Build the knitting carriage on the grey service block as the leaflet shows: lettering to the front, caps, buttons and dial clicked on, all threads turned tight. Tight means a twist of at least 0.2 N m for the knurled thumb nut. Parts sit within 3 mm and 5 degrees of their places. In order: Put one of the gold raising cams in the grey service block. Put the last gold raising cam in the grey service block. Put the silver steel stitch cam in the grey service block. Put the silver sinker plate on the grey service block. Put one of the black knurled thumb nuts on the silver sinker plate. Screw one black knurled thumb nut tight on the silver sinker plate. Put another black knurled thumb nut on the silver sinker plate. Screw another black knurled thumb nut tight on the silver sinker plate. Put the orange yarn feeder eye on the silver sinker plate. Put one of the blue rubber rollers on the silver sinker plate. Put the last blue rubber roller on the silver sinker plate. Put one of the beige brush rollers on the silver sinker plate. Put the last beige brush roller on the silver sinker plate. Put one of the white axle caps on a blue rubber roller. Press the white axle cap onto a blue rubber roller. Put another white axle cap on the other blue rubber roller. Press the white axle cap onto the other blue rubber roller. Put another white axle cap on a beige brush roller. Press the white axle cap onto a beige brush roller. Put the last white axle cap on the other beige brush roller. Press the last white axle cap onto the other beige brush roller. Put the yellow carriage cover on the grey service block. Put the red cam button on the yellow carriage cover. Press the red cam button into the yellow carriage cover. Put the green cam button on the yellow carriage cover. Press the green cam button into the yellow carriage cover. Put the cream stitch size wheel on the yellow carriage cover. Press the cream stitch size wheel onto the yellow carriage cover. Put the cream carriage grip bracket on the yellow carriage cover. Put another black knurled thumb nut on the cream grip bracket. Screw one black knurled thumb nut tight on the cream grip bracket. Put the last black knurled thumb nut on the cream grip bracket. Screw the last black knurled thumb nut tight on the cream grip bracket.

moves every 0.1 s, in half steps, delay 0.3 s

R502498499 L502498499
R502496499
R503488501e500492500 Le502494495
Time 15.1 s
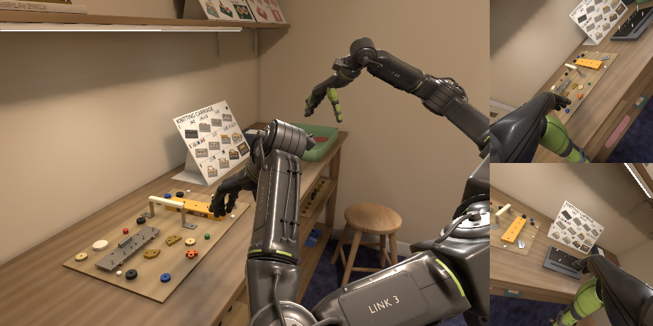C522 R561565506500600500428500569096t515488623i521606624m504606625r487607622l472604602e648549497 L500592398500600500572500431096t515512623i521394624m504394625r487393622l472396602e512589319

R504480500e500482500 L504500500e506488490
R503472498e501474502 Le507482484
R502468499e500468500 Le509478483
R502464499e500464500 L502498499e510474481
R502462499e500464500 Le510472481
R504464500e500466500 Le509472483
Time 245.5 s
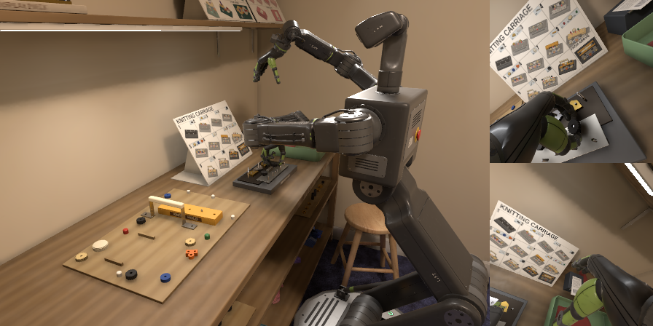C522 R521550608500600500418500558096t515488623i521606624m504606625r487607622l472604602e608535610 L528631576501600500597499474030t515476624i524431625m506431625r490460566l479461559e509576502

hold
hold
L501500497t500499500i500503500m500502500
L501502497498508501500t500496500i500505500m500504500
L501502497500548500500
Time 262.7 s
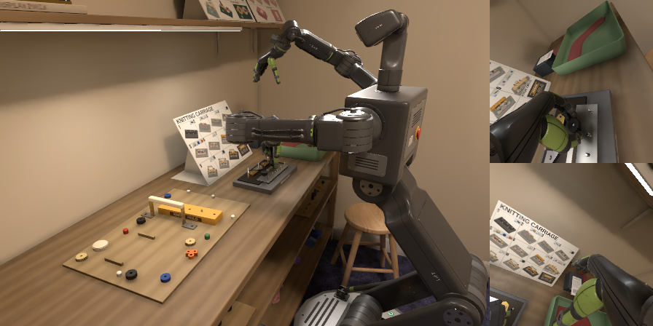C522 R520550608500600500418500558096t515488623i521606624m504606625r487607622l472604602e608535610 L528631576500600500510500400028t517475624i524432625m506432625r490459558l478460553e497568484

L503496496498422501500m500499500l500500503
L501496497500398500500
L500494500501390502500r500500502
L500498500499388503500i500499500r500500502l500500502e556520579
L500498500498386501500
L499498498498386501500e570514576
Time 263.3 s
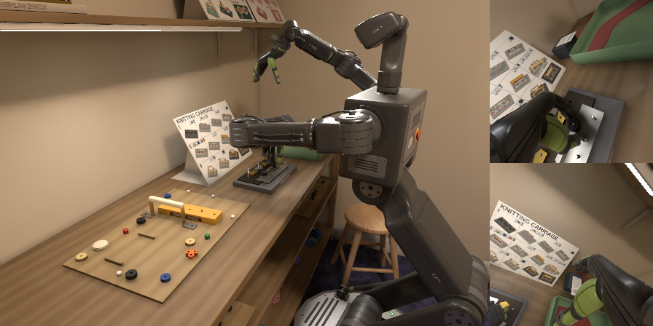C522 R520549607500600500418500558096t515488623i521606624m504606625r487607622l472604602e607535610 L528631575501600500555499416029t515476624i524431625m506431625r490460564l478460557e500573490

L500500496499388503500l501501501
L500498496499420503500
L503498496498466501500
hold
hold
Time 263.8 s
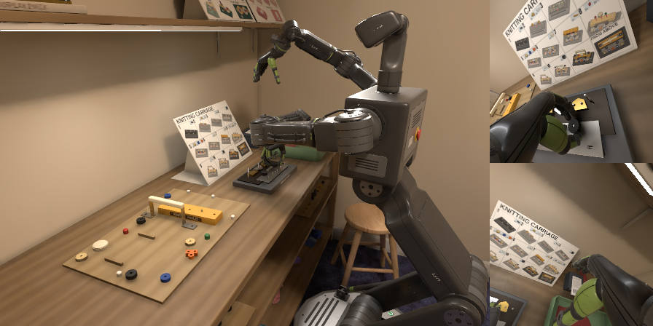C522 R520550608500600500418500558096t515488623i521606624m504606625r487607622l472604602e608535610 L528630575500600500600500506030t515476624i524430625m506431625r490460566l478460559e517578509

L498500497t500498500i500502500m500502500
L499502498501508502500t500495500i500504500m500504500e494492497
L502502499502546499500m500504500e469486478
L501498497502588499500t500499500i500499500m500499500
L500496496500608500500t501492498i499502499m500502499r500499499l500500499e432474435
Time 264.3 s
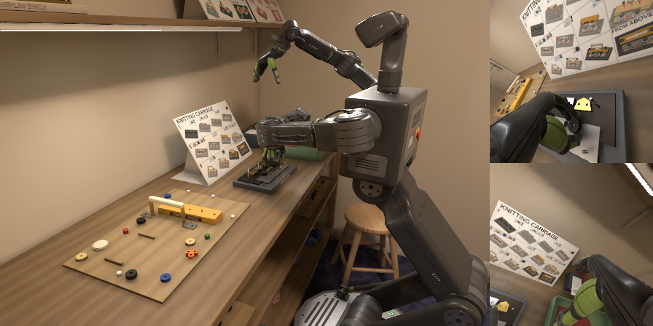C522 R520550607500600500418500558096t515488623i521606624m504606625r487607622l472604602e607535610 L528631575500600499598500520029t515475624i524431625m506431625r490460566l479461559e520579512

L501498493500612500500t501482494i499507498m500507497r500500497l500500497
L502498495500612500500t502472489i498513496m499513495l501500497e438474422
L500498496502612499500t501472488i499512496m499513494r500500497
L499496498501610497500i498513496m499513495r500500497l501499498
L499496498502602499500t500475490r500500497l500500498e471474448
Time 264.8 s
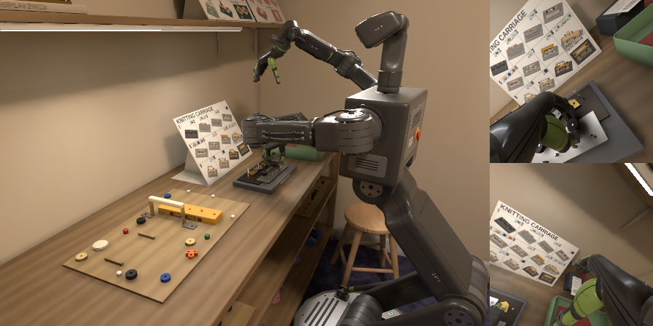C522 R520550607500600500418500558096t515488623i521606624m504606625r487607622l472604602e607535610 L528631575500600500585500448020t517470624i523435624m506435624r490460565l479461558e507574499

L497494499504566500500t500476491i498512497m500512496r500500497l500500498
L498494501503528498500t499479492i499510497m500510496r500500497l500500498
L498496501502506499500t499482494i499509498m501509497l500499498
Lt498485495i499506498m501506498r500499497l500499498
Lt498488496i499505498m501505498l500499498
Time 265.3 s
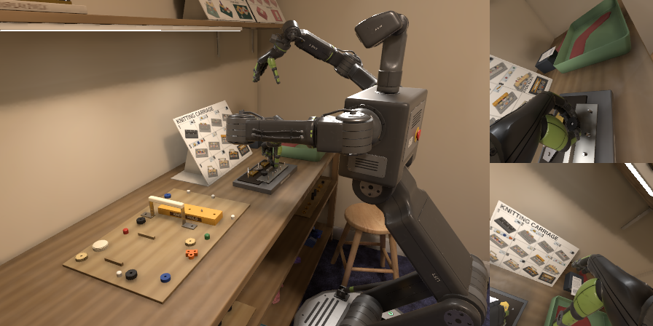C522 R520550608500600500418500558096t515488623i521606624m504606625r487607622l472604602e608535610 L528631575500600500512500401018t518469623i523436625m505436624r491460561l479461555e497568484

Lt498490497i500504499m500504499
Lt499496499i500502500m500502499r500500501l500500501
Lt501500500i500499500m500499500
Lt500502500i500497500m500497500r500501501
Lt500502500i500496500m500496500
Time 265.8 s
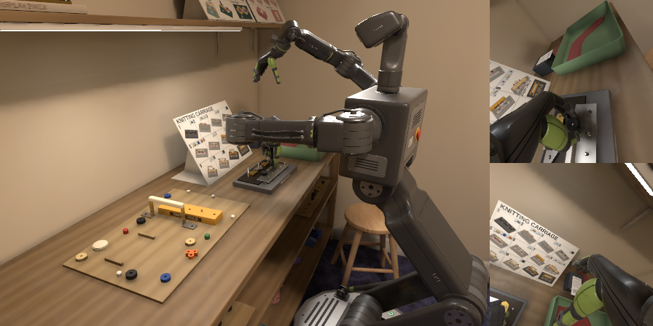C522 R520550608500600500418500558096t515488623i521606624m504606625r487607622l472604602e608535610 L528631575500600500509500400019t517470624i524436625m506435625r491459557l479459552e497568484

hold
L501498497500498500500i500499500m500499500
L503498496498464501500i500501500m500501500e508520514
L503496496497422499500
L503494498500398500500t499501500r500500501l500501501
L502494499501390502500t498502500i500499500m500499500r500500502l500500502
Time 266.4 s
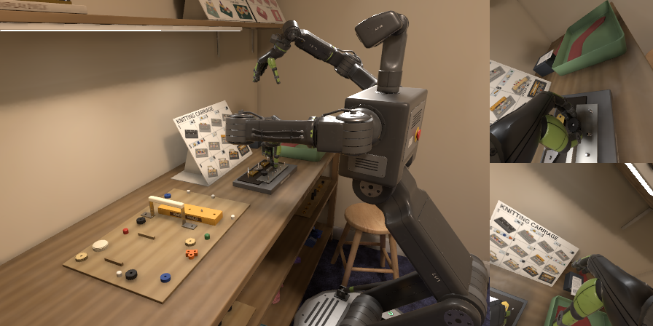C522 R520550608500600500418500558096t515488623i521606624m504606625r487607622l472604602e608535610 L528631575500600500514500401027t518474624i524432625m506431625r491460558l478459553e497570485

L500498500499388503500i500498500r499499505l500500503e556520579
L500500500498386501500r499500505l500500503
L500498500498386501500m500499501l500500503e571514577
L501498497499390503500r500500502
L502496495499420503500r500500502l500500502
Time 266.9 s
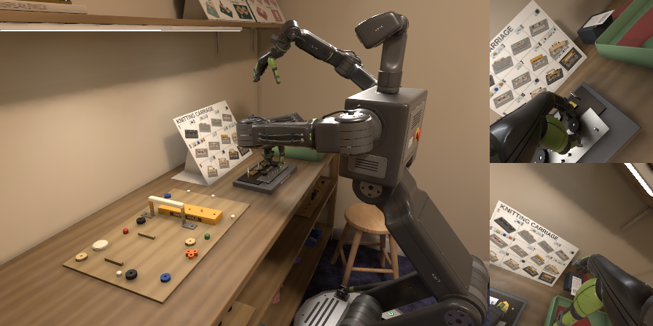C522 R520549608500600500418500558096t515488623i521606624m504606625r487607622l472604602e608535610 L528631575501600500584500446028t516475624i524432625m506432625r491460561l478460555e506575498

L503498494498466501500
L500498496
Ll501501501
Lt499499501i500501501m500503500
L502500499t499496501i500503501m500506500
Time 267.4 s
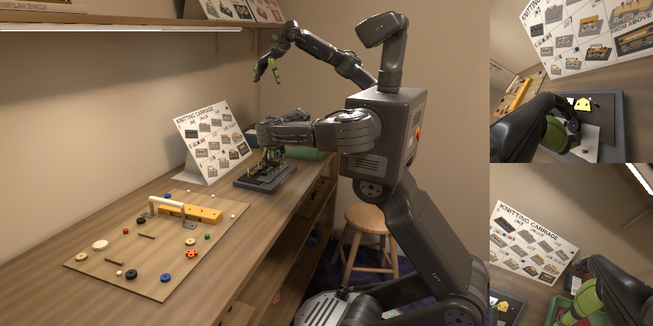C522 R521550608500600500418500558096t515488623i521606624m504606625r487607622l472604602e607535610 L528630575500600500598500521029t516475624i524431625m506431626r490460565l478460558e520579512

L502502499t499496500i500504500
Lt500494500i500506500m500505500
Lt501493498i500503499m500503499
L498498497502534499500t502482494i499507497m499508496r500499498l500500498e475484484
L499498498502578499500t503472490i498511496m499512494r500500497
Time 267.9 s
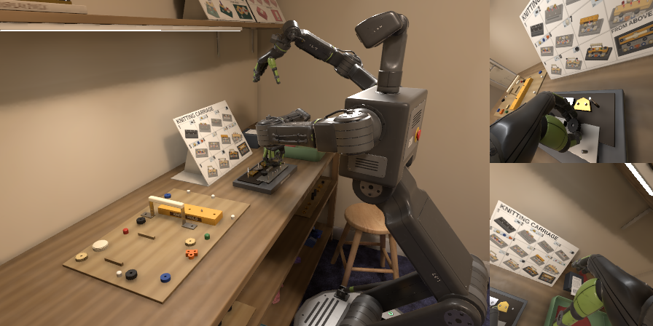C522 R520550608500600500418500558096t515488623i521606624m504606625r487607622l472604602e607535610 L528631575500600499598500520024t515473625i524434626m506435626r490460566l479461559e520579512

L500498496502604499500t502473490m499512494l501500497
L500498496500612500500t503468486i498514495m500515493r500500497e436500426
L500498496500612500500r500500497l501499498
L501496497502612499500t501470488i498514495m500514494l501499498
L501496497502610499500t500472488i498513495m500513494r500500497l500500498e455484427
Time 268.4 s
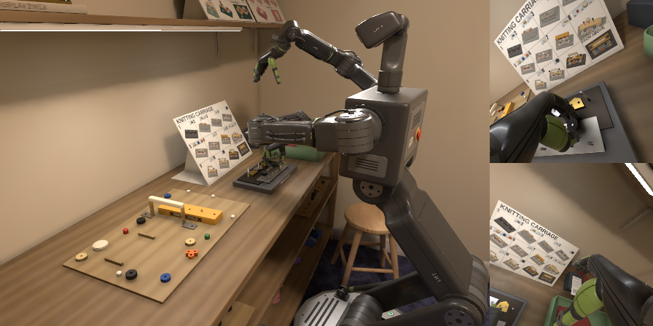C522 R521550608500600500418500558096t515488623i521606624m504606625r487607622l472604602e607535610 L528631575500600500596500473018t516470624i523437625m505437625r490460563l479461557e511576504

L501498497502604499500t500474490i498512496l500500498
L499496498504580500500t499477491i498511496m500511495r500499497l500500498
L499496498504540500500t499478492i498510497l500499498
L500496500t499479493m499510496r500499498l500499498
Lt499482494i499508498m500509497r500499498
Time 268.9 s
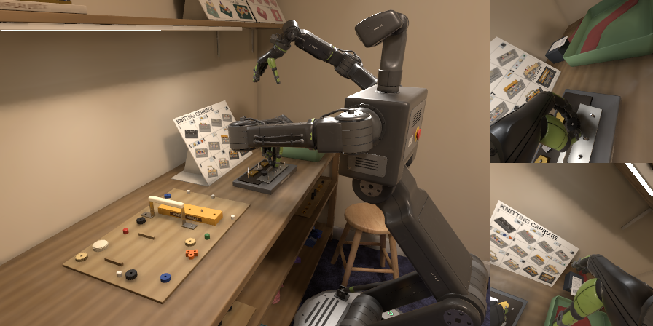C522 R520550608500600500418500558096t515488623i521606624m504606625r487607622l472604602e608535610 L528631575500600499527499404018t516469624i524437625m506437625r490460559l479460554e498573485

Lt498485495i499506498m500507497l500499499
L499496498t499491498i500503499m500504499r500499500
Lt500499500i499500500m500501500r500500501l500500501
Lt500502500i500498500m500498500
Lt500503500i500496500m500496500
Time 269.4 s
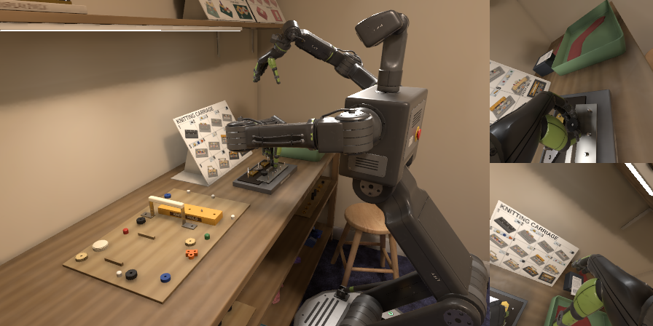C522 R520550608500600500418500558096t515488623i521606624m504606625r487607622l472604602e608535610 L528631575500600500510500400018t516470624i524437625m506436625r490459556l478459551e497573483

Lt500503500i500496500
hold
Lt500502500i500499500r500501502l500501501
Lm500499500r500500504l501502503
L501498497500482500500i500499500r500501503l500501502e503496510
L503496496497444499500r500500502l501502503
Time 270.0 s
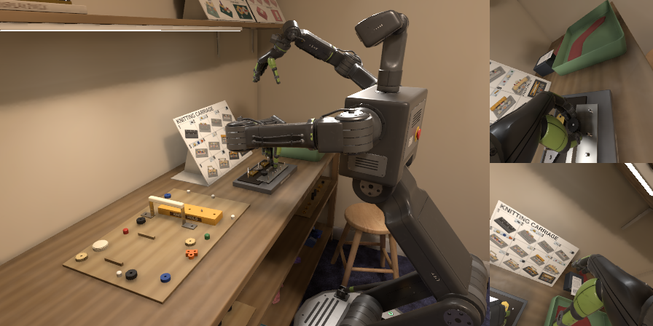C522 R520550608500600500418500558096t515488623i521606624m504606625r487607622l472604602e608535610 L528631575500600500510500401028t516475624i523432625m506432625r490459557l478459552e497573483

L503494498497416499500m500499500r500500502l501501503
L504496500500404500500r500500502e532512558
L500498500501402502500r500500502
L499498498499400503500r500500502l500500502
L501498497499402503500
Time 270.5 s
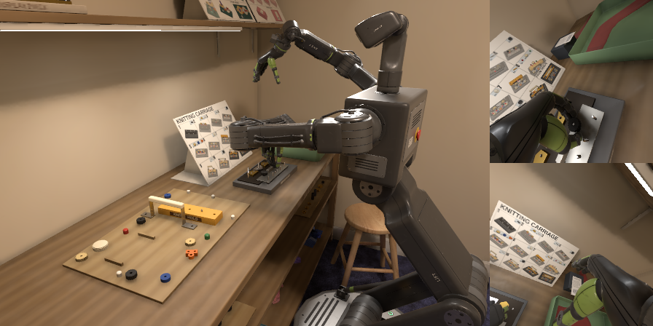C522 R520550607500600500418500558096t515488623i521606624m504606625r487607622l472604602e608535610 L528631575501600499552499415030t516476624i523431625m506431625r491460562l479462557e499574488

L502498499498402501500r500500502e563518568
L501498497498420501500r499500502l500499501
L501498497498460501500
L502500495500488500500r500500501
L500498496
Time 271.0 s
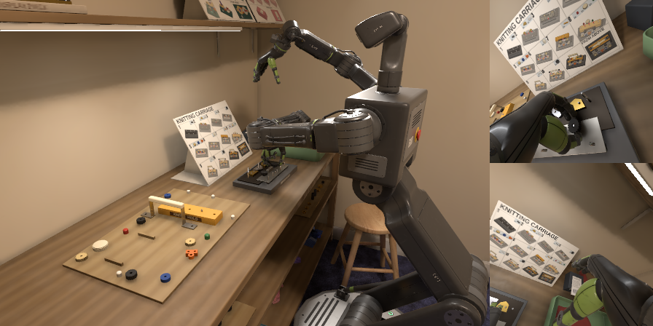C522 R520550608500600500418500558096t515488623i521606624m504606625r487607622l472604602e608535610 L528630576500600500599500489030t516476624i523431625m506431625r491460565l479462559e513579505

hold
Lt499495500i500503500m500505500
L502500499
L502502499t500495500i500503500m500505500
Lt500501500i500504501m500505500
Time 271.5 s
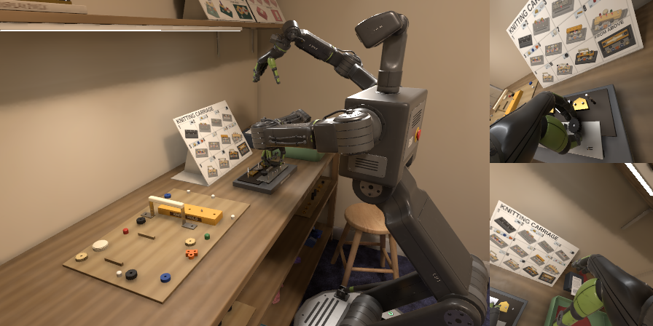C522 R520550607500600500418500558096t515488623i521606624m504606625r487607622l472604602e607535610 L528631575500600500600500500030t515476624i523431625m506431625r490460566l479461560e516580508

Lm501500500
Li500504500
Lt501484496i499505498m500506497r500500499l500500499
Lt503470489i498512495m499514494r500500497l500500497
L501498497500512500500m499514494l501500497
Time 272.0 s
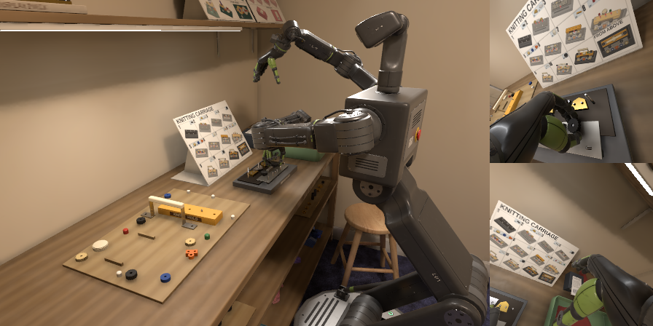C522 R520550608500600500418500558096t515488623i521606624m504606625r487607622l472604602e607535610 L528631575500600500600500500023t515474625i523436626m506436626r490460566l479461560e516580508

L501496497500536500500i499512495r500500497
L501496497500554500500t502472489i498514495m499515494r500500497l501499498
L501496497500560500500t502473490l500500498e461480462
L501496497502560499500i498513495m500514494r500500497l500500498
L500496496502560499500t502471489i498514495m500514494r500500497l500500498
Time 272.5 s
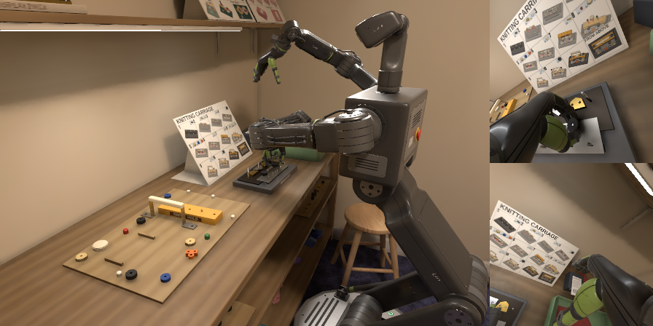C522 R521550608500600500418500558096t515488623i521606624m504606625r487607622l472604602e607535610 L528631575500600499598500482018t515470624i524437625m506437625r490460563l479461556e514580506

L500496496500562500500t502469487i498515494m500515493l500499498
L501498497500562500500t501473490i498512496m500513494r500499497l500499498
L501496497502560499500t502471489i498514495m500514494l500499498e473488460
L500496496502560499500t502469487i498515495m500515493
L501496497502550499500t502470488r499499499l500499499
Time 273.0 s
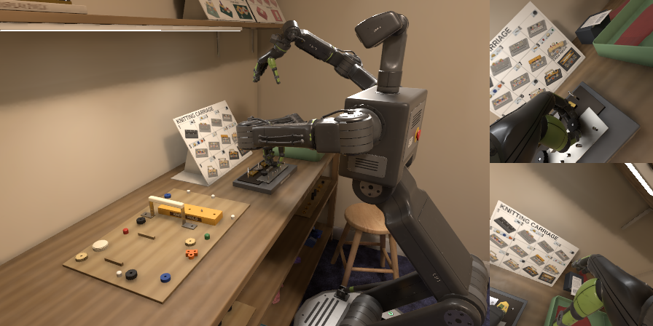C522 R520550608500600500418500558096t515488623i521606624m504606625r487607622l472604602e608535610 L528631575500600499573500431018t515470624i523437625m505438625r491460559l479460553e504576496

L501496497502526499500t501471488i498514495
Lt501472489m500514493r499499499
Lt500478492i499510496m500511495r500499499l500499499
Lt500482494i499509497m500510496
Li499508497r500499499
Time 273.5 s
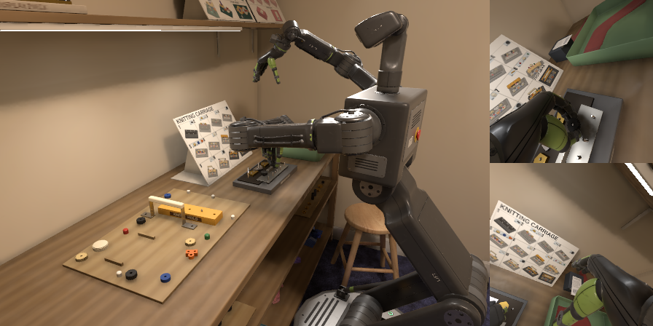C522 R520550608500600500418500558096t515488623i521606624m504606625r487607622l472604602e608535610 L528631575500600500540500408018t515470624i523437625m506437625r490458557l478459551e499574487

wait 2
L503496496t501479493i498510497m500512495
Lt501477493
Lt501477492i498511496m500513494
hold
Lt501482494i498509497m499510495
Lt501493498i499503499m499504498
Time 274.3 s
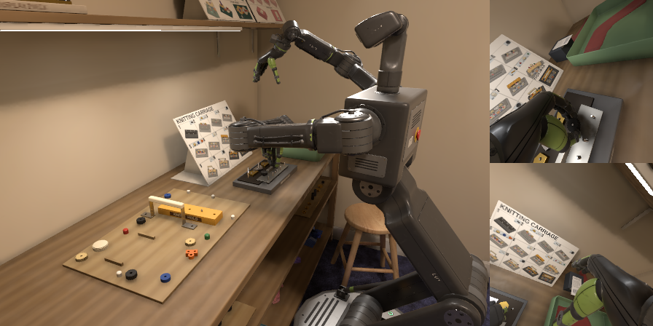C522 R520550608500600500418500558096t515488623i521606624m504606625r487607622l472604602e608535610 L528631575500600500541500409018t514471624i524437625m506437625r490457555l478458550e499574487

Lt500501500i500499500m500499500
L500496496t501503500i500497500m500497500
Lt501505500i500496500m500496500
hold
Li500498500
Lr500501502l500501501
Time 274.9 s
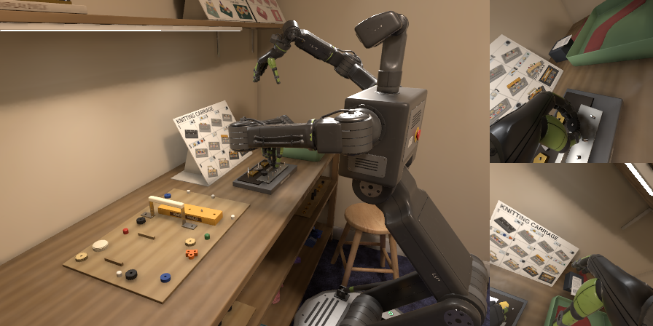C522 R520550608500600500418500558096t515488623i521606624m504606625r487607622l472604602e608535610 L528631575500600500541500409023t514472624i524435625m506434625r490457555l478458550e499574487

L499498498500496500500i500499500r500502506l501502505
L501496497498462501500r500501505l501503507e516502528
L502494499498422501500r500501507l500501504
L500494500500402500500e546514570
L500498500500396500500i500499500r500501504l500500502
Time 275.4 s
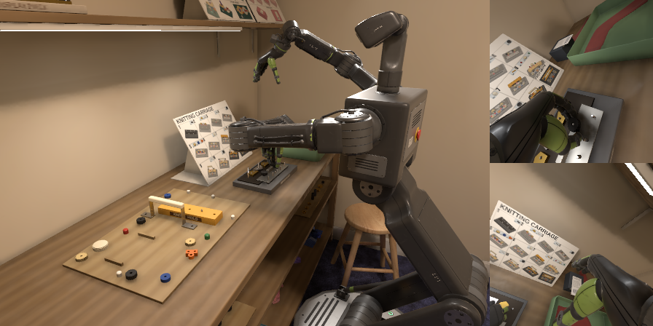C522 R520550608500600500418500558096t515488623i521606624m504606625r487607622l472604602e608535610 L528631575500600500545500411029t515476624i524432625m506431625r490459559l478459553e499574487

L499498498501396502500r500500502e562518573
L501498497499402503500r500500502
L501498497499436503500r500500501l500500501
L503498496498474501500l500500501
hold
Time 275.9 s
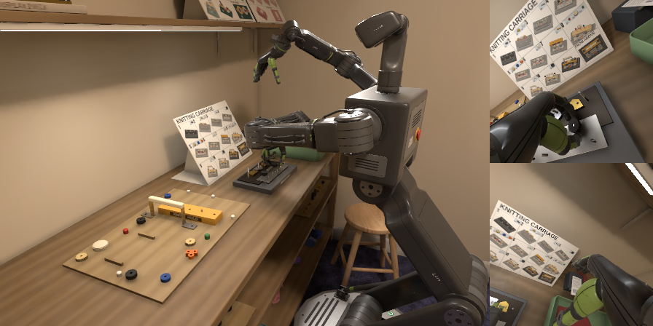C522 R521550608500600500418500558096t515488623i521606624m504606625r487607622l472604602e608535610 L528630575500600500598500480030t515476624i524431625m506431625r490460565l478460558e511578503

hold
hold
Ll501501501
hold
L499498498
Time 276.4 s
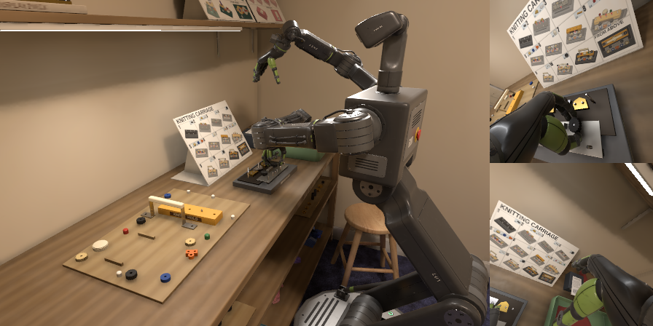C522 R520550607500600500418500558096t515488623i521606624m504606625r487607622l472604602e607535610 L528630575500600499600500500030t515476624i524431625m506431625r490460566l478460559e517580508

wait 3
L501500497t500496500i500504500m500505500
L501502497
Lm500505500
Lt500497500i500504500m500505500
Lt500502500m500501500
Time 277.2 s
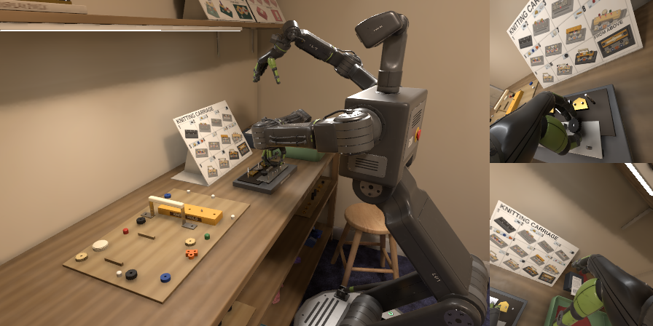C522 R520550608500600500418500558096t515488623i521606624m504606625r487607622l472604602e607535610 L528631575500600499600500500029t515475624i524431625m506432625r490460566l479461560e517580508

Li500504500
Lt501493498i500502499m500505498
L502498499502504499500t503475493i498510497m500512495r500500497l500499498
L502498499502526499500t504469489i498513495m499516493l501500497
L501498497500550500500r500500497
L501498497500560500500t503469487i498515494m499517492r500500497l501500497e463482466
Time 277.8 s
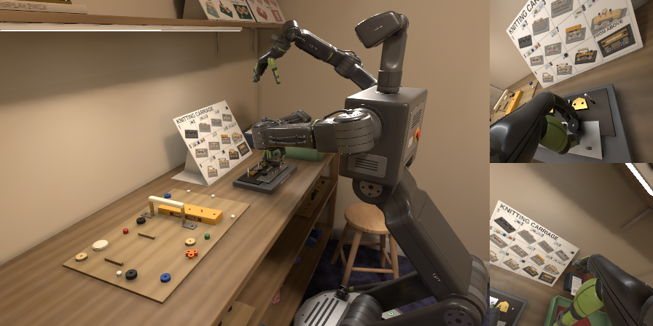C522 R520550608500600500418500558096t515488623i521606624m504606625r487607622l472604602e607535610 L528631575500600499600500500021t515473624i524437625m506437625r490460566l479461560e517580508

L501498497500560500500t501474490i498513496m500514494r500500497
L501498497502560499500t501473490r500500497l500500498
L501498497502562499500t500476491i498511496m501512494r500500497l500500498
L501498497500562500500t500478492i498510496m501511495l500500498e468484458
L501498497500560500500t499480493r500499497l500499498
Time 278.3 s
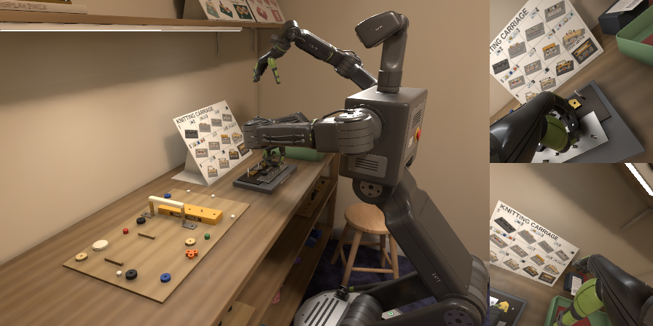C522 R520550608500600500418500558096t515488623i521606624m504606625r487607622l472604602e607535610 L528631575500600499589500454017t516470624i524438625m504438625r490460561l479461555e509577501

L503498496502560499500i499509497m500510495l500499498
L503498496502556499500m500511495
L501498497502536499500r499499499l500499499
hold
hold
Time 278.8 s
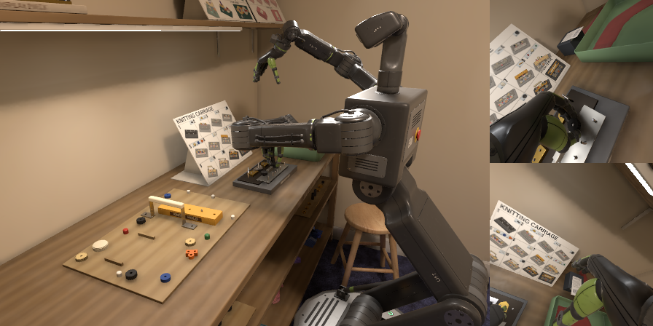C522 R520550608500600500418500558096t515488623i521606624m504606625r487607622l472604602e608535610 L528631575499600500550500413018t515470624i524437625m505437625r490459557l479460552e500574490

Lt501479493i498510497m500512495r500499499l500499499
Lt500484495i498507498m500509496
Lt500495499i499502500m500503499l501500500
Lt500501500i500499500m500499500r500501501l500501501
Lt500503500i501497500m500497500
Lt500504500i501496500m500496500
hold
Lm500497500r500500501
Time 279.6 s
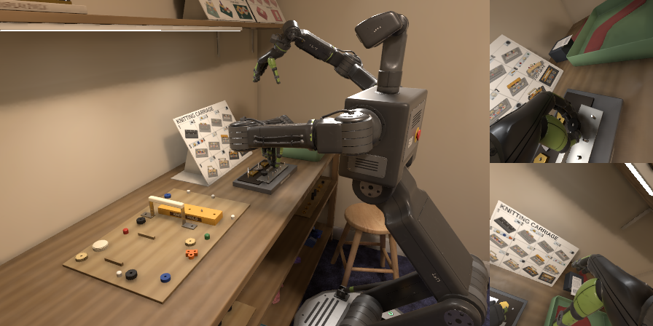C522 R520550608500600500418500558096t515488623i521606624m504606625r487607622l472604602e608535610 L528631575500600500540500409020t515472624i524436625m506436625r490458556l478459551e499574487

Li499499500m500498500r500501503l501501504
L501496497500494500500i499499500r500501506l501501503
L501496497498458501500i499499500e518502531
L502494499500418500500i500499500r500501503l501501503
L500494500500400500500i500499500r500500502e546512570
